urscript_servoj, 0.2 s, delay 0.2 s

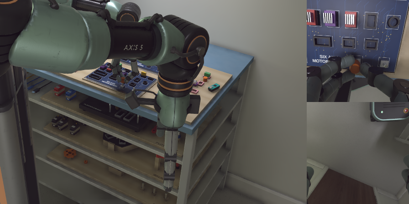R joints -24 88 132 72 -74 -46, 327 -370 1069, 0 0 -100, 0 100 0, 126, tips 0 -75 146, 12 74 147, -12 74 147. L joints -34 13 116 9 -84 156, 215 290 842, -5 3 -100, 87 -50 -5, 6, tips 0 11 145, 12 -13 146, -12 -11 146. Torso joints 877. Base. Camera 266 -969 1584, 4 83 -55, 100 0 6
servoj([-0.4260, 1.5282, 2.3040, 1.2483, -1.2853, -0.8004]) # right
rq_move(0) # right
set_thumb([0.000, -0.075, 0.146]) # right
set_index([0.012, 0.074, 0.147]) # right
set_middle([-0.012, 0.074, 0.147]) # right
servoj([-0.5996, 0.2238, 2.0307, 0.1633, -1.4702, 2.7253]) # left
rq_move(244) # left
set_thumb([0.000, 0.011, 0.145]) # left
set_index([0.012, -0.013, 0.146]) # left
set_middle([-0.012, -0.011, 0.146]) # left
set_torso([0.877])
set_base([0.000, 0.000, 0.0000])

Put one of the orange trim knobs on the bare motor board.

servoj([-0.4154, 1.5057, 2.3041, 1.2406, -1.3078, -0.8074]) # right
servoj([-0.6036, 0.1918, 2.0193, 0.1226, -1.4462, 2.7121]) # left
rq_move(255) # left
set_thumb([0.000, 0.005, 0.143]) # left
set_index([0.012, -0.007, 0.144]) # left
set_middle([-0.012, -0.007, 0.145]) # left
set_base([0.000, 0.000, -0.0001])
